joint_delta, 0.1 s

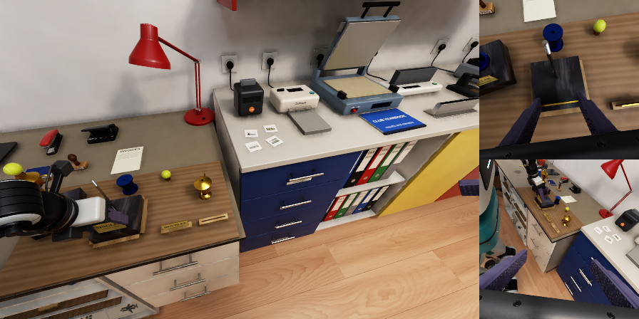R joints -23 58 71 137 -53 95 -33, 272 -277 1079, 38 67 -64, 92 -37 15, 128. L joints 86 88 -107 136 -129 68 75, 379 373 823, 37 12 -92, 31 -95 0, 71. Torso joints 325. Base. Camera 152 5 1298, 72 5 -69, 7 -100 0

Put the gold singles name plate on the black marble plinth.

L493497496497491494505490 B500500500
